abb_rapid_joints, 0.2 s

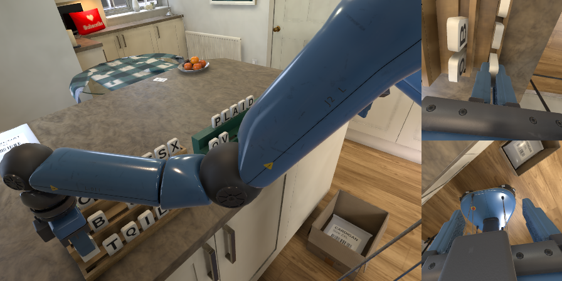R joints -15 5 111 0 -113 15, 446 -120 115, 4 1 -100, 0 -100 -1, 94. L joints 68 31 70 0 -100 48, 285 711 96, 0 0 -100, -90 -44 0, 11. Torso joints 838. Base. Camera -85 509 549, 79 -21 -57, -31 -95 -8
T_ROB_R: MoveAbsJ [-14.6,4.6,111.3,0.0,-113.3,14.6], vmax, fine, tool0;
T_ROB_R: g_MoveTo 94.0;
T_ROB_L: MoveAbsJ [67.5,30.6,69.9,0.0,-100.4,48.3], vmax, fine, tool0;
T_ROB_L: g_MoveTo 10.8;
Set_torso [837.9];
Set_base [0.0,0.0,0.0];

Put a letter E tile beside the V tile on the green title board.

T_ROB_L: MoveAbsJ [67.4,29.7,78.2,1.3,-106.5,48.8], vmax, fine, tool0;
T_ROB_L: g_MoveTo 0.0;
Set_base [-0.1,0.0,0.0];
